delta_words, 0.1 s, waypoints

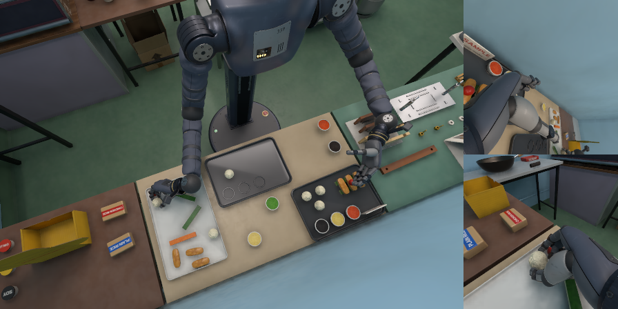R -323 1004 121, -38 77 -52, -81 0 59, 20, tips 15 21 124, 15 70 126, 6 44 71, -10 40 63, -21 39 57. L 422 819 214, -92 -9 -39, -33 -36 87, 96, tips 15 12 123, 21 -106 124, 4 -106 125, -13 -107 122, -28 -104 102. Base. Camera 1041, -1 95 31, 100 1 0

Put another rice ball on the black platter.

R right 59 up 33 away 38 ccw 9 close 14t500506499i500494499m500500496r500501496l500501497 L right 0
